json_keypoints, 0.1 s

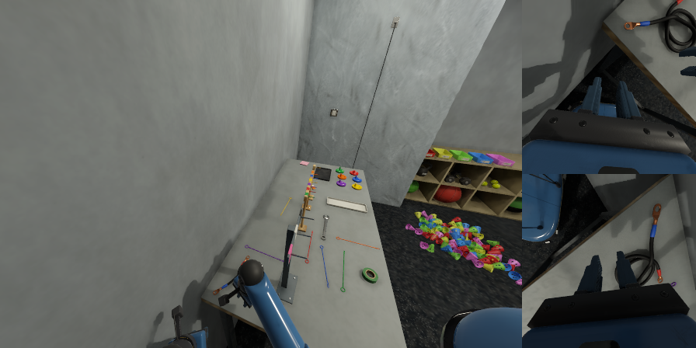R 465 -36 71, 17 12 -98, 84 50 21, 28. L 390 121 73, 50 -13 -86, -4 -99 13, 28. Base. Camera 118 -20 814, 84 -20 -50, -23 -97 0
{"right": {"points": [444.0, -50.4, 188.2, 444.8, -47.6, 65.9, 484.9, -23.5, 76.1]}, "left": {"points": [330.7, 136.6, 175.8, 389.6, 97.5, 75.9, 391.3, 145.3, 69.8]}, "base": [0.0, 0.0, 0.000]}

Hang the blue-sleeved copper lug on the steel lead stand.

{"right": {"points": [490.0, -37.1, 191.3, 477.9, -21.0, 70.6, 520.2, -0.1, 78.7]}, "left": {"points": [322.1, 138.5, 176.3, 381.9, 98.3, 77.4, 384.9, 146.0, 71.6]}}
